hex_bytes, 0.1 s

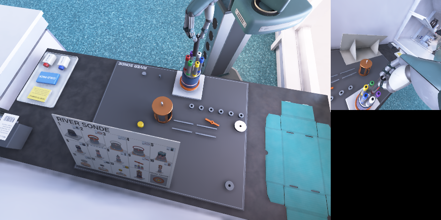R 100 402 426, 6 96 -27, -97 0 -24, 11, tips 15 32 124, 24 58 125, 7 58 126. Base. Camera 732, -2 93 36, 100 2 0

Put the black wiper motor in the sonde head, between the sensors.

8077F7809800800800FFF800800800800800800800800800800800800
